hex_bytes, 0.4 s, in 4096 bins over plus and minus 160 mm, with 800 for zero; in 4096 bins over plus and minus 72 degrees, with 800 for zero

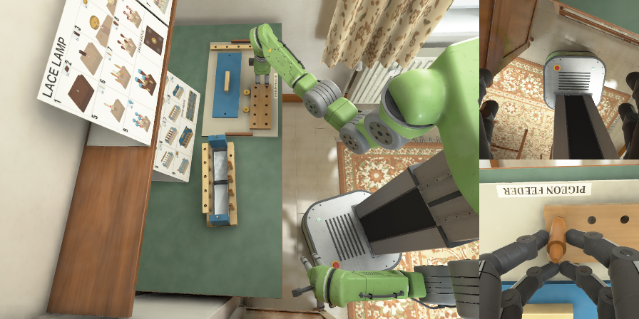R 7 1122 760, 0 100 0, -4 0 -100, 13, tips 18 -16 147, 18 14 147, -18 7 146, -18 -7 146. L 156 1036 -39, 0 100 0, -27 0 96, 126, tips 18 74 147, 18 -74 147, -18 -74 147, -18 74 147. Base. Camera 1213, -8 94 33, 100 8 0

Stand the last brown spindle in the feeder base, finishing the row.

7AA93B604803800754FFF800800800800800800800800800800800800800800800800800800000800800800800800800800800800800800800800800800
